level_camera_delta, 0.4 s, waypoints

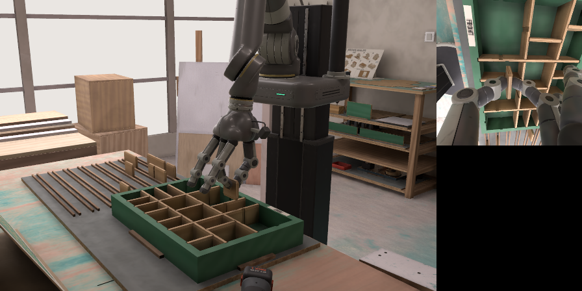R 35 361 1068, -10 99 -6, -81 -12 -58, 2, tips 0 -14 174, 30 103 173, 0 11 177, -30 99 175. Base. Camera 502, 0 25 97, 100 0 0

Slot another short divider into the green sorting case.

R500514499499500500498t500524487i500500500m500463478r500500500 B500500500
